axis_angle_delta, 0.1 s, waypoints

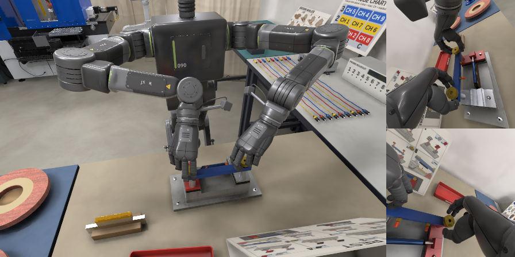R 499 -77 162, 0 0 -100, 95 -30 0, 37, tips 15 21 124, 24 73 125, 6 73 125, -10 41 66, -21 39 60. L 499 84 161, -1 1 -100, -48 88 1, 38, tips 15 -20 124, 24 -73 125, 6 -73 125, -10 -40 66, -22 -39 59. Base. Camera 895 -127 638, -77 11 -63, 17 98 -3

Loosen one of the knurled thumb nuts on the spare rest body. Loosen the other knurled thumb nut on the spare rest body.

right position: 0.1 0.1 -0.1; rotation: 0.00 0.00 -1.00 20.5; gripper: 3.8; thumb: 0.0 0.0 0.0; index: 0.0 0.0 0.0; middle: 0.0 0.0 0.0; ring: 0.0 0.0 -0.1; little: 0.0 0.0 0.0
left position: -0.1 0.0 0.0; rotation: -0.03 0.00 -1.00 21.0; gripper: 3.8; thumb: 0.0 0.0 0.0; index: 0.0 -0.1 0.0; middle: 0.0 0.0 0.0; ring: 0.0 -0.1 0.0; little: 0.0 0.0 -0.1
base: -0.1 0.0 0.0
